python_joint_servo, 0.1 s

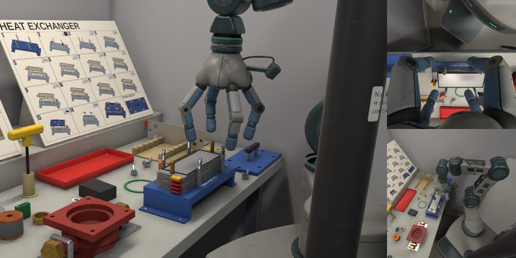R joints 36 -75 -21 128 1 73 -40, 369 43 136, 0 0 -100, 20 98 0, 98, tips 0 -59 158, 59 0 158, 0 59 158, -59 0 158. Torso joints 526. Base. Camera -356 491 369, 85 -45 -26, -46 -89 5
arm.servo_j([0.628, -1.317, -0.368, 2.231, 0.017, 1.278, -0.696])
arm.gripper.move(0.098)
arm.move_thumb(0.000, -0.059, 0.158)
arm.move_index(0.059, 0.000, 0.158)
arm.move_middle(0.000, 0.059, 0.158)
arm.move_ring(-0.059, 0.000, 0.158)
torso.move(0.526)
base.move(0.000, 0.000, 0.000)

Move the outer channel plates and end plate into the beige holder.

arm.servo_j([0.606, -1.278, -0.303, 2.188, 0.007, 1.257, -0.704])
arm.gripper.move(0.099)
